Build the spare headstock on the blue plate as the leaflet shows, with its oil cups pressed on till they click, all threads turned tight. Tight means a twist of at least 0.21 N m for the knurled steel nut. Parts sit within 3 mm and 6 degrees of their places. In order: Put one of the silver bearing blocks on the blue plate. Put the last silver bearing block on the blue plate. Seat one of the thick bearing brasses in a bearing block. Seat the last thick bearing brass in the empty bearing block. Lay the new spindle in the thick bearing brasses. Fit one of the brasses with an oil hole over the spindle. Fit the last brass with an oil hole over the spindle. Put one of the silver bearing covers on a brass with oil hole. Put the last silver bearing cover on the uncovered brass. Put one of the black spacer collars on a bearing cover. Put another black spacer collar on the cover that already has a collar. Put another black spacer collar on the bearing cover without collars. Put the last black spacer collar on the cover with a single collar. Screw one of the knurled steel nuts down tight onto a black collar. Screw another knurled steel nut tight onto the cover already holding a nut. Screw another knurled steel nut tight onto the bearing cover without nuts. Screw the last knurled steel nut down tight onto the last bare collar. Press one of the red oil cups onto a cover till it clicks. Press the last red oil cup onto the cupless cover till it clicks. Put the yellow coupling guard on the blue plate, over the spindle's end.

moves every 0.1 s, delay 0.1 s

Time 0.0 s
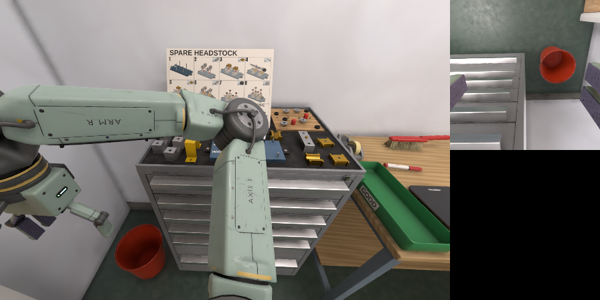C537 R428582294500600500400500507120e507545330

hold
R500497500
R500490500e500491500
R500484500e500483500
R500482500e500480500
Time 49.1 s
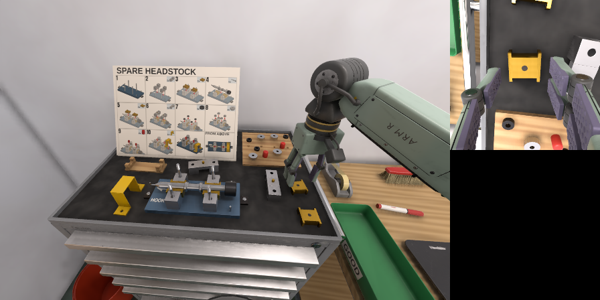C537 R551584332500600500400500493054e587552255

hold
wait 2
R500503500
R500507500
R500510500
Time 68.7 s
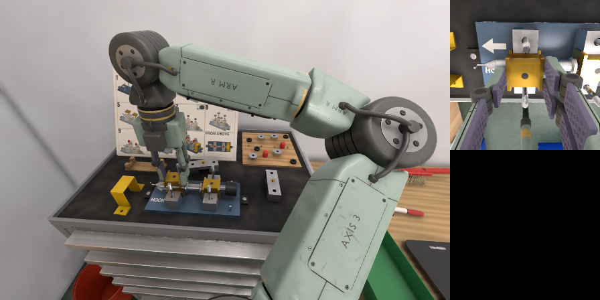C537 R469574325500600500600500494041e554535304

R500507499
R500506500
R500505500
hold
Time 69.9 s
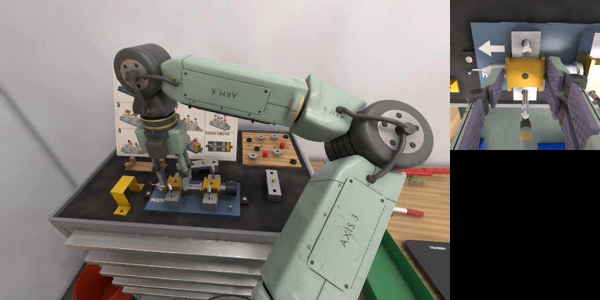C537 R469578325500600499600500494047e555537305

R501494500
R504486499500500500497
R514477497
R524472494500501500500
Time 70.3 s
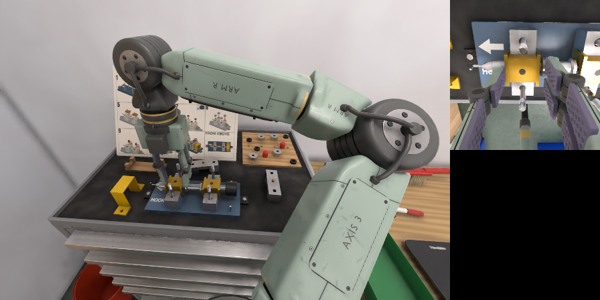C537 R471573324500600499600500494044e555536304

R527477493
R526485494e516506488
R525493496
R526499497
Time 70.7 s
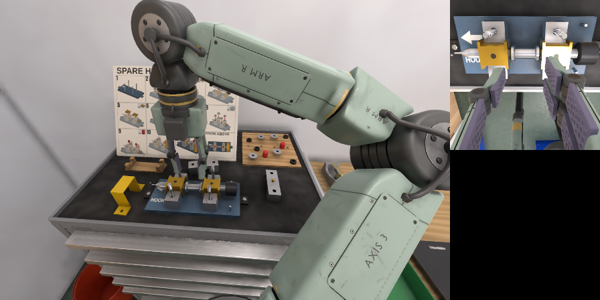C537 R482565322499600500600501493044e561536297

R531504498
R535507500500501499500
R544510504e526512468
R550511506500501500500e527506455
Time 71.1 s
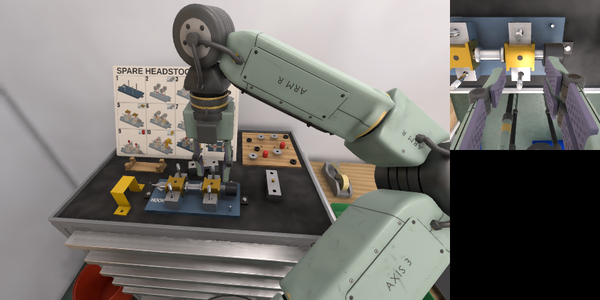C537 R493566321500600500600500492044e570543291

R554512509e524505453
R553512514500501499500e517502459
R551513518500501499500e512505469
R548512520e507500473
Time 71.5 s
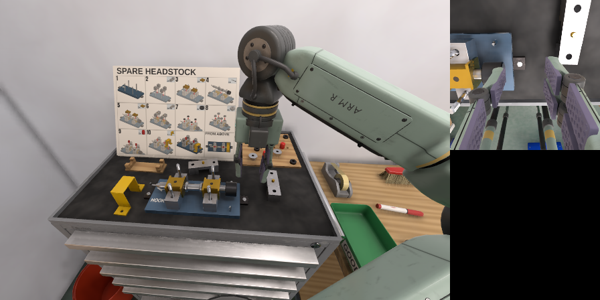C537 R518572326500600500600500491044e580545272

R538513518e505501481
R525513513501501499500
R513511507
R506508503
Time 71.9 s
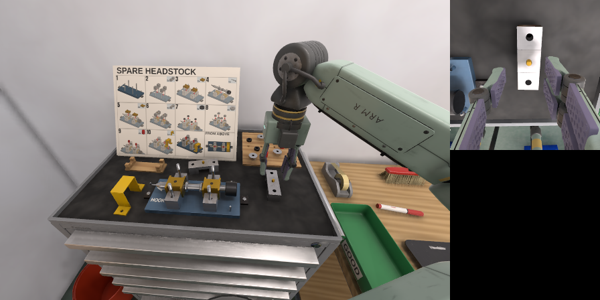C537 R533578333500600500599500490044e583547264

R501504501
hold
hold
hold
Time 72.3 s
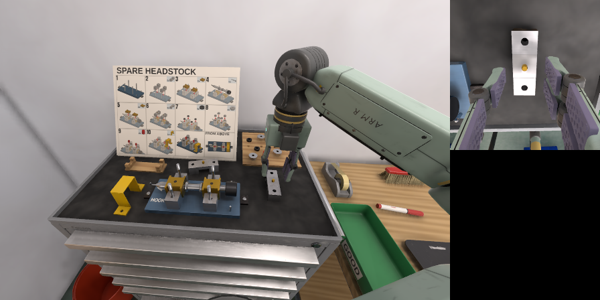C537 R534579333500600500599500490044e584548264

R500505500
R499511500
R499517500
R500518500
R501514500
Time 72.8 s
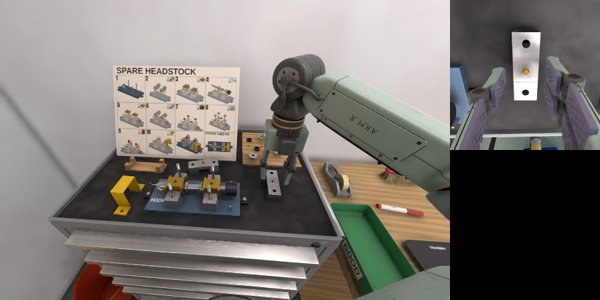C537 R533583333500600500599500490044e584550264

R500508500
R500504500
hold
hold
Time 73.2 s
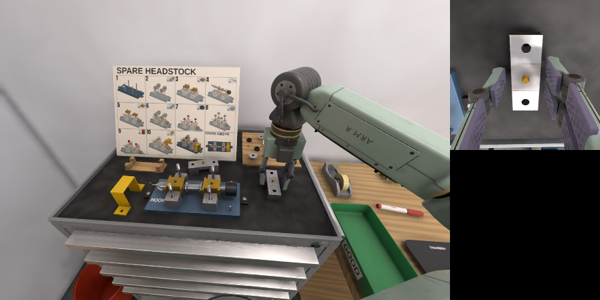C537 R533588333500600500599500490044e585552264

R500500500500500500477
hold
hold
hold
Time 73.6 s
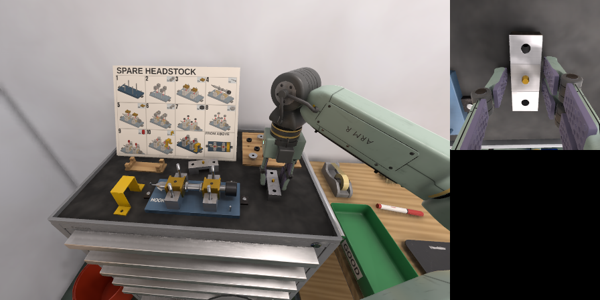C537 R533588333500600500599500490037e585552264

hold
hold
hold
hold
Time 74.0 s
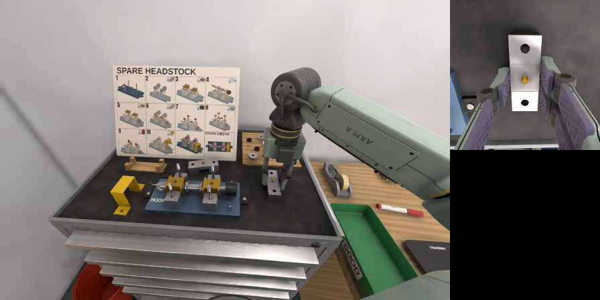C537 R533588333500600500599500490031e585552264

R498494500
R494487499
R484478496500499500500
R474472493
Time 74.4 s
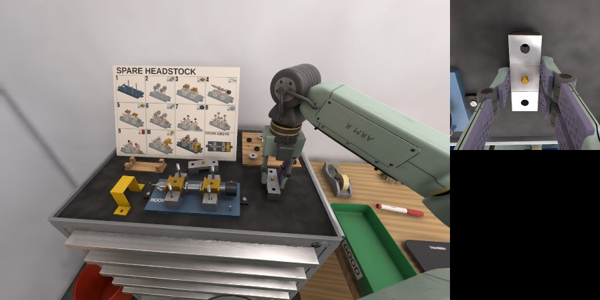C537 R532585333500600500599500490031e585551264

R466468492
R461467491
R457469490499499500500
R455472489
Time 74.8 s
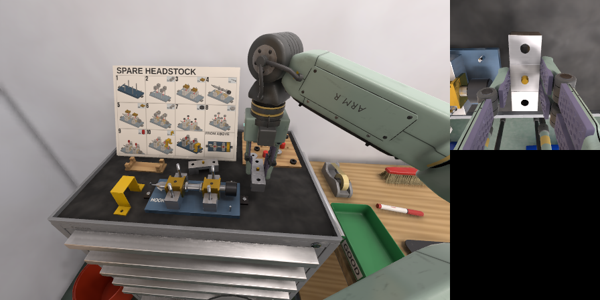C537 R519572330500600500600500491031e579540269

R455476489500499501500e481484523
R456480490500498501500e483492529
R465487492e485493524
R474494494e488497519
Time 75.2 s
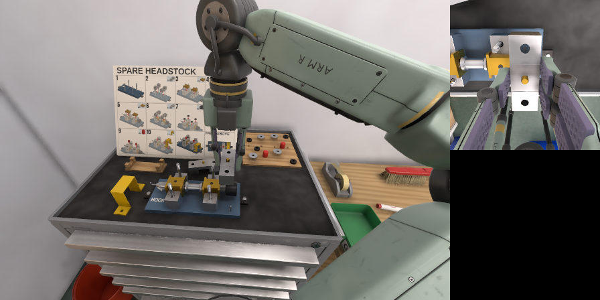C537 R499562325500600500600500493031e570532279

R485501496e495505515
R493505499e500509512
Re502507507
hold
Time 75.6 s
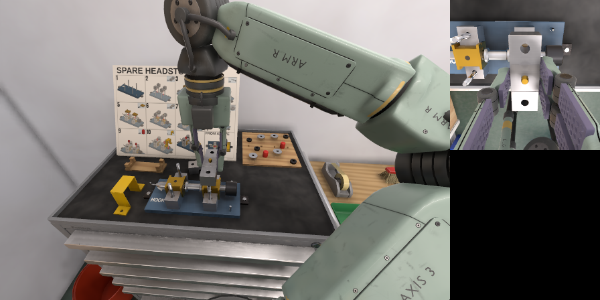C537 R492561323500600500600500493031e567532285

hold
R501504500
R501508500500499500500
R500510500
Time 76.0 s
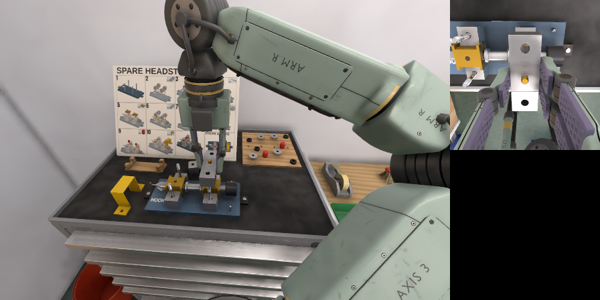C537 R492562323500600500600500493031e567534286

R500510500
R500514500
R500518499
R500519499
